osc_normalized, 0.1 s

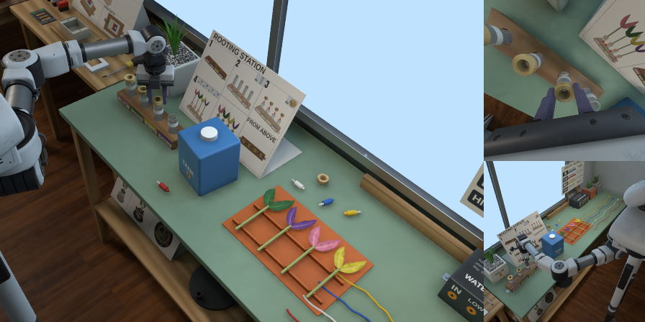R 764 260 116, 0 0 -100, 76 -64 0, 34. Base. Camera 93 -808 1156, 49 49 -72, 75 -66 6

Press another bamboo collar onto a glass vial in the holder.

[0.001, 0.000, -0.010, 0.000, 0.000, 0.000, 1.00, 0.000, 0.000, 0.000]
